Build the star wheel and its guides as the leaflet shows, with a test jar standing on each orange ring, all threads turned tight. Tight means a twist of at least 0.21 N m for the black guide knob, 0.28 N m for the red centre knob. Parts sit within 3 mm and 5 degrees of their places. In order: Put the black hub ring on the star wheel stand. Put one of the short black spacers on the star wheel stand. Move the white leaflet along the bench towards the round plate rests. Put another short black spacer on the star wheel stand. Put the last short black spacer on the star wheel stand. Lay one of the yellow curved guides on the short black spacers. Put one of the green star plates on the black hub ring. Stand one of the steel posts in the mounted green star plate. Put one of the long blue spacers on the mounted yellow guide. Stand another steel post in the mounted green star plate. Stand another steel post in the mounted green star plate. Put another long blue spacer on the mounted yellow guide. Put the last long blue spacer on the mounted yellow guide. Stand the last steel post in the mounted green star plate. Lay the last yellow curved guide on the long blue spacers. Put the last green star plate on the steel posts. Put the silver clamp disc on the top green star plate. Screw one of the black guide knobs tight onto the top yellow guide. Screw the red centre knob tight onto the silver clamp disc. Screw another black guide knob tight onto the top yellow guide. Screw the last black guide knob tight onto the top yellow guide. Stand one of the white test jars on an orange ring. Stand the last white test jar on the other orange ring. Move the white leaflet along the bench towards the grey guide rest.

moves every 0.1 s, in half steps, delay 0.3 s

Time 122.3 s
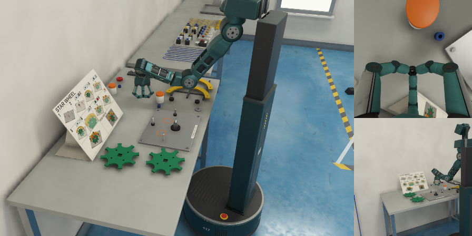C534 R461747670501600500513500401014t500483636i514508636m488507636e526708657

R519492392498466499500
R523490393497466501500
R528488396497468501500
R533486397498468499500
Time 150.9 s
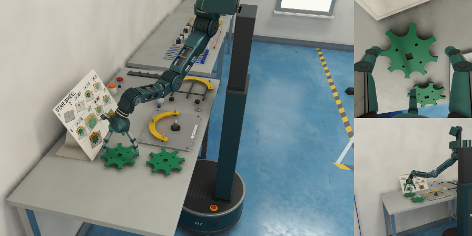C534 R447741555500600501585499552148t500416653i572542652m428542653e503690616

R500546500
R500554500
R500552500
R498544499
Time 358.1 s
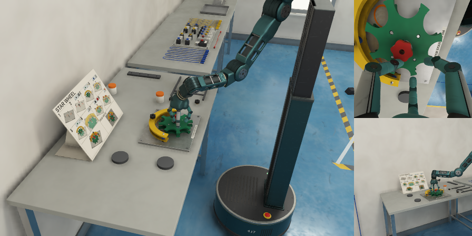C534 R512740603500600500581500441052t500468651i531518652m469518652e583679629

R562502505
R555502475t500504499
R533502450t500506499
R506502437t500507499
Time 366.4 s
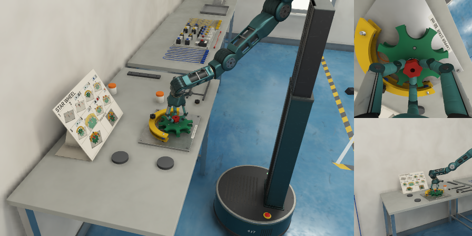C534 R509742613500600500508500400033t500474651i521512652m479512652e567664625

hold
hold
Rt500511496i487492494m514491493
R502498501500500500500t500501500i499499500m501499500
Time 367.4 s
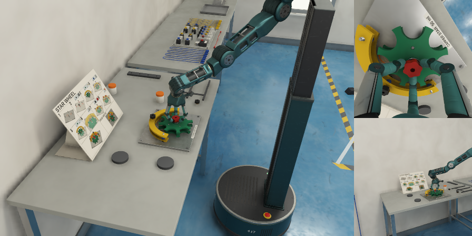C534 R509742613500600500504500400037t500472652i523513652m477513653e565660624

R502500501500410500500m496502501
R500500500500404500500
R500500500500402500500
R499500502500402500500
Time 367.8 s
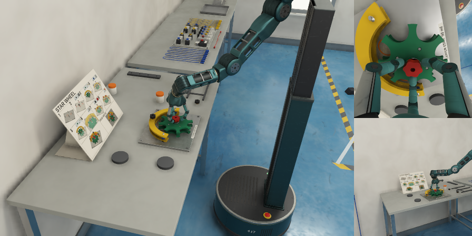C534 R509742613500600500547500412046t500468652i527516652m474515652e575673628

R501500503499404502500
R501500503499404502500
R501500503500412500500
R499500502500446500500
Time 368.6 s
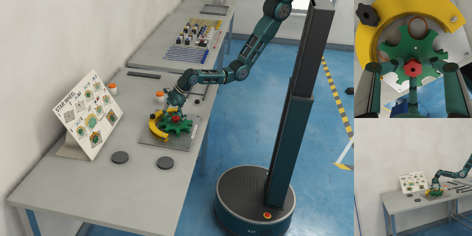C534 R509741613500600500598500520048t500467652i528516652m472516653e588686641

hold
hold
R499502502
hold
hold
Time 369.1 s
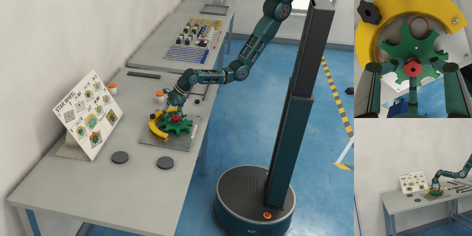C534 R509741613500600500598500521048t500467652i528516652m472516653e588686641

Rm501499499
Rt500505500i497498500m505497499
R502500501500502500500m505497500
Rt500505500i497498500
R500500500500508500500t500505500i497498500m499500500
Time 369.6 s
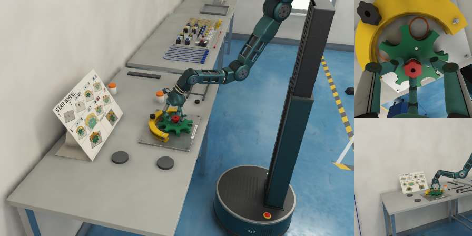C534 R509742613500600500598500521048t500467652i528516652m473516652e588686641

R500500500500538500500t500499500i497498501
R502500501500568500500t500499500i496498501
R501500498500582500500t500508497i492496497m510494496
R499500497500586500500t500517494i484491491m520488491
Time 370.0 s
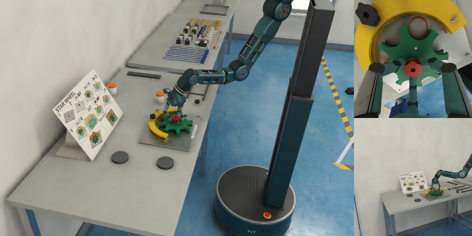C534 R509742613500600500599500515040t500472653i525514652m475515653e588686641

R499500497500586500500t500499500i499500500m500500501
R500498500500582500500t500505498i491495497m505497498
R500498500502554501500t500513494i481489491m514492493
Rt500521491i473484485m524486487
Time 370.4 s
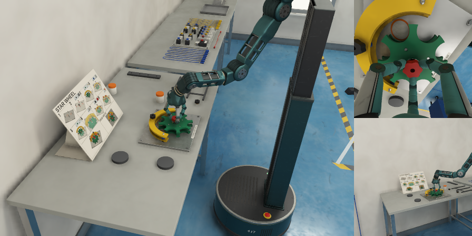C534 R510742613500600500591500458033t500475652i521512651m479512651e585683636

Ri474485485m524486487
hold
hold
hold
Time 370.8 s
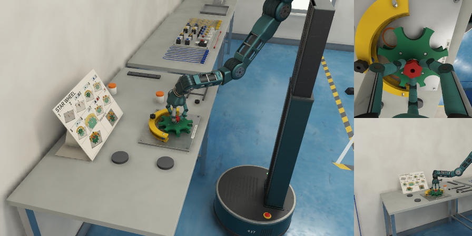C534 R510742613500600500574501433034t500474652i521512652m477513652e581679632

hold
R498498496
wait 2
R498498496498550499500
R498498496498592499500
R498498496502592501500
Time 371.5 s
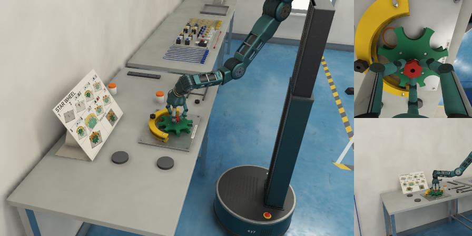C534 R510742613500600501574500433034t500474652i521512652m478513651e581679632

R498498496502574501500
R498498496499564502500
R497498498499558502500
R497498498500540500500
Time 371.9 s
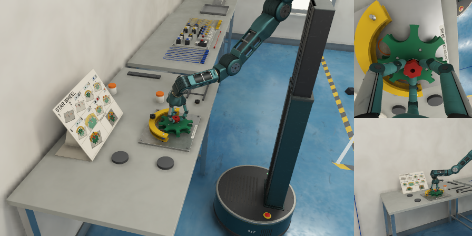C534 R510742613500600500538500408034t500474652i521512652m477513651e573671627

hold
hold
R498498499499508502500
hold
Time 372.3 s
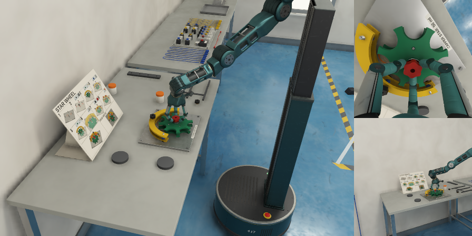C534 R510742613500600500505500400035t500474652i521512652m477513651e563658623

hold
Rt500516494i480488490m519490491
Rt500505498i493496497m507496497
Rt500499500i501500500m499500500
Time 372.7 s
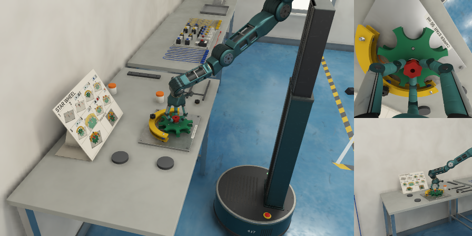C534 R510742613500600500504500400035t500474652i521512652m477513652e563658623

R498498499t500499500
R498498499t500499500i501500500m498501500
Rt500499500i500500499m498501500
Rt500495499i505503499m495503500
Rt500490499i510506499m492505500
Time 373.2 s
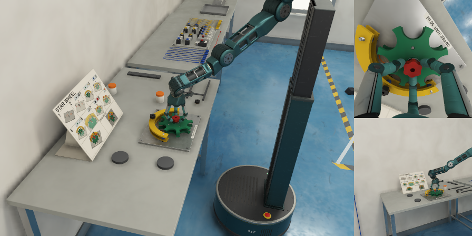C534 R509742613500600500502500400039t500471653i524514653m476514652e563658623

Rt500491500
Rt500496500i505503500
hold
hold
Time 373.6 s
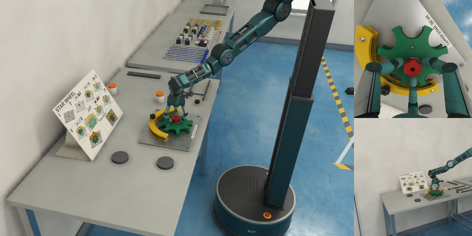C534 R509741613500600500501500400050t500466652i529517652m472516652e563657623

R500496500
R501478503
R501460510
R504458534501496498500
R507466558501492498500
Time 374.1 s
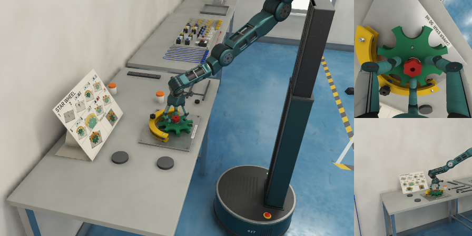C534 R509741613500600500500500400060t500461652i534520652m467519652e563658623

R519480580501490498500
R530490592499488497500
R539500600501486498500
R543506601500486500500
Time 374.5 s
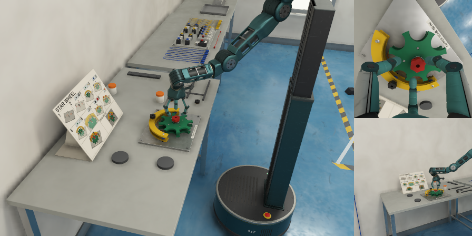C534 R510733619500600501503501400060t500462652i534520652m467519652e569668629

R548510602500488500500
R549512600500488500500
R550512598502490501500
R553514598502490501500
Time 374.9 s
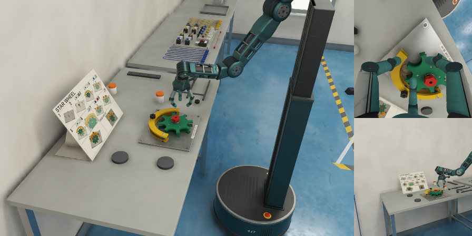C534 R517733639501600500513500401060t500462652i534520652m467519652e581682642

R553516598500490500500
R554520596500490500500
R551526589502490501500
R548534580502492501500
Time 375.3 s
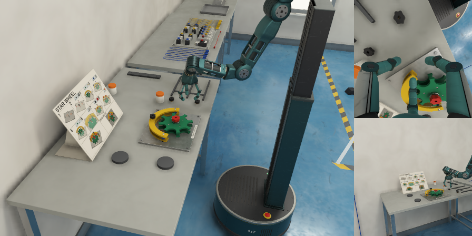C534 R528735660501600500520500402060t500462652i534520652m467519652e595690652

R533540556
R517542528500498500500
R505528511
hold
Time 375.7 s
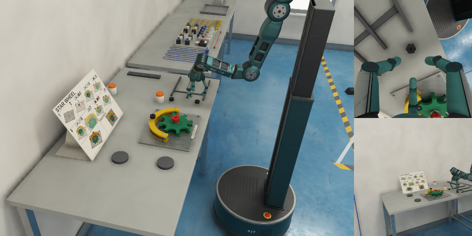C534 R539741679500600500527500404060t500462652i534520652m467519652e608694658

hold
hold
hold
hold
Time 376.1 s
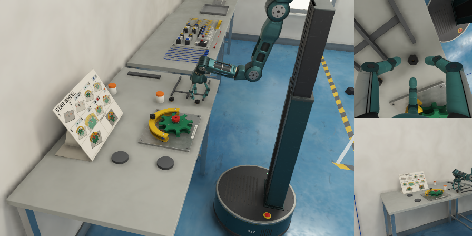C534 R541747683500600500528500404060t500462652i534520652m467519652e611695658

R500500500
R499502502
hold
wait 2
R502516501499498502500t500504500i496498500m503498500
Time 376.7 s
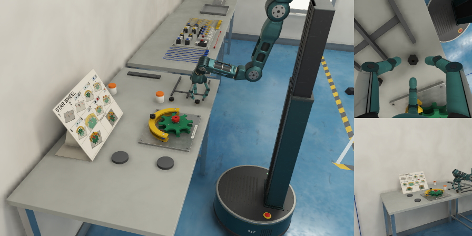C534 R541747683500600500528500404060t500462652i534520652m467519652e611695658

R503534499
R501538498500498500500t500504500
R500532500t500504500i496498500m503498500
R500528500t500504501m503498501
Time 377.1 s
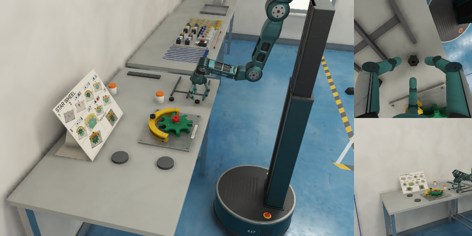C534 R541749683500600500529500404057t500464652i532519652m468518652e611695658

R500526500t500504501i496498501m503498501
R500516500t500504500i496498500m504498500
Rt500506500i496498500m505497500
Rt500506500i495497500m505497500
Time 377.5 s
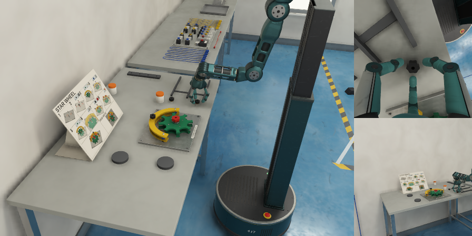C534 R541756683500600500529500404048t500469653i528516652m472516652e612695658

Rt500505500m504498500
Rt500505500i496498500m505497500
Rt500505500i495497500m505497500
Rt500505500
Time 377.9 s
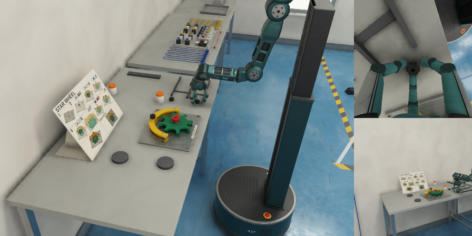C534 R541757683500600500529500404036t500475653i523513653m477513653e612695658

Rt500505500i496497500m505497500
Rt500501500i498499500m501500500
Rt500506497i492495496m509495496
Rt500513494i484491491m517491491
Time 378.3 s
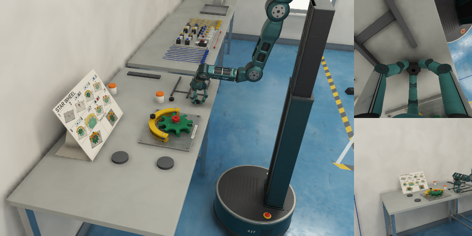C534 R541757683500600500529500404025t500481653i519511653m482511653e612695658

Rt500518490i478487486m522487486
R498496499t500517491i479488487
R498476496500496500500m521488487
R498458492500492500500
R496454478500482500500
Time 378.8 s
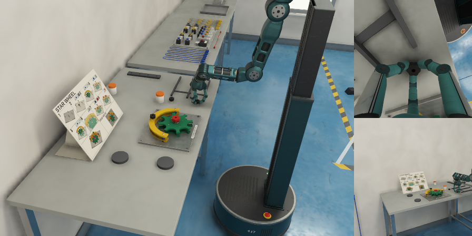C534 R541757683500600500529500404021t500482652i517510652m483510652e612695658

R493458464500472500500
R491468456500464500500
R492476451498462499500
R490482450498460499500
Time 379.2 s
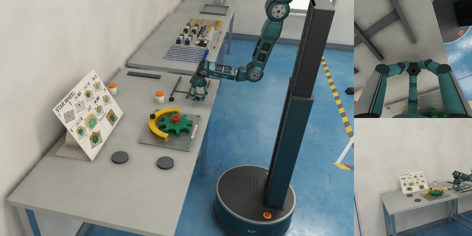C534 R540750681500600500536500407021t500483652i517510652m483510652e613695658

R489484452500460500500
R490486450500460500500
R490486450497462501500
R492488451497462501500
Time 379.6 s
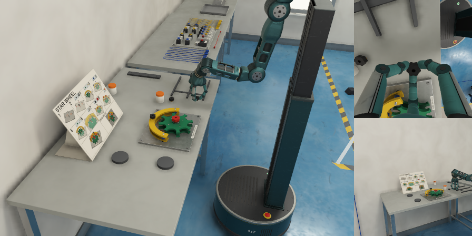C534 R539745671500600500559500420021t500483652i517510652m483510652e614696657

R492488451500462500500
R490488450500460500500
R490488450498460499500
R493490450497462501500
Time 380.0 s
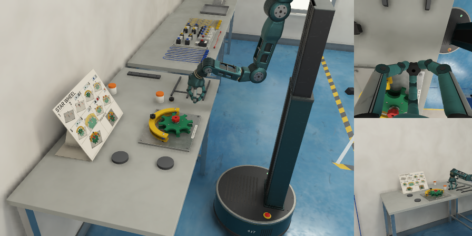C534 R536742660500600499580499440021t500483652i517510652m483510652e615696656

R493488450499462502500
R492488451499462502500
R492490454500464500500
R494492462500472500500
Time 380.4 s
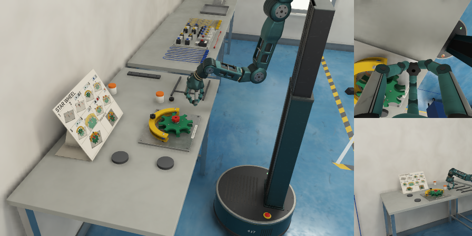C534 R535739650501600500594499465021t500483652i517510652m483510652e615696655

R494494472500480500500
R497496486499488502500
R501500496497496501500
hold
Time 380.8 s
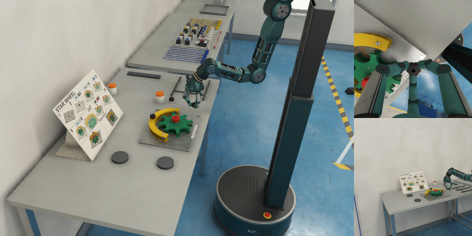C534 R533737640500600500599500489021t500483652i517510652m483510652e613695653

hold
hold
hold
B504500500
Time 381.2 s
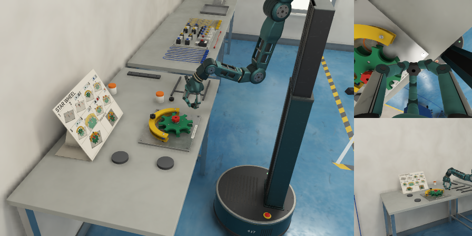C534 R533737638500600499600500494021t500483652i517510652m483510652e613695653

B517500500
B533500500
B546500501
R486506503 B550500501
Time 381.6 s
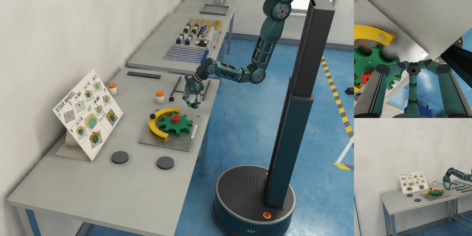C534 R532737639500600499600500494021t500483652i517510652m483510652e612695653

B546500501
B533500501
B515500500
hold
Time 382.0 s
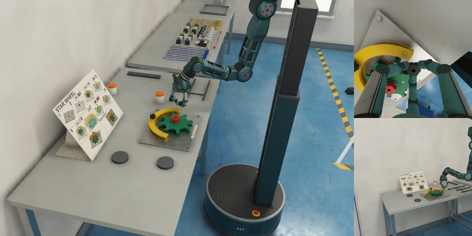C534 R513737643500600499600500494021t500483652i517510652m483510652e596695657

hold
R506496499502500501500
hold
hold
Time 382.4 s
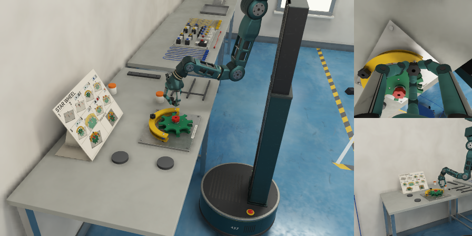C534 R508737644500600499600500494021t500483652i517510652m483510652e587695659

hold
hold
hold
hold
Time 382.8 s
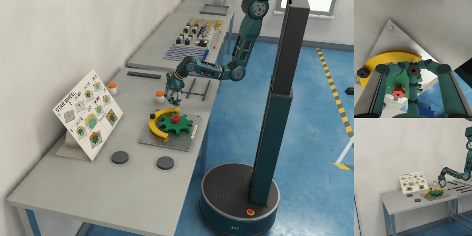C534 R507737644500600500600500494021t500483652i517510652m483510652e588695659

hold
hold
R498502499
R501512498
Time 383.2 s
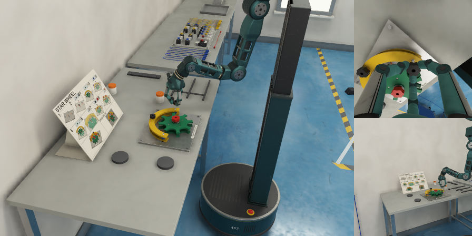C534 R508737644500600500600500494021t500483652i517510652m483510652e588695659

R504522498
R503518499
hold
hold
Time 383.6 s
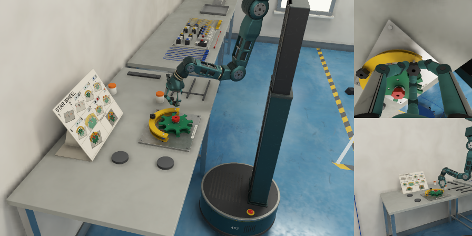C534 R508739644500600500600500494021t500483652i517510652m483510652e588695659

hold
R500506500
R500514500i480489489m521488487
R502516501
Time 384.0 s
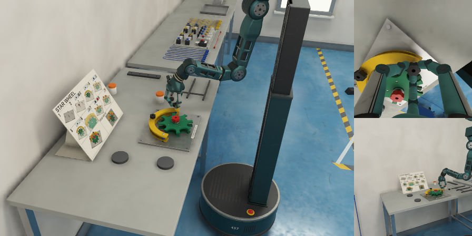C534 R508740644500600500600500494021t500483652i517510652m483510652e588695659

R500512500500508500500
R500506500500544500500
R500504500501586498500
R500504500501608498500
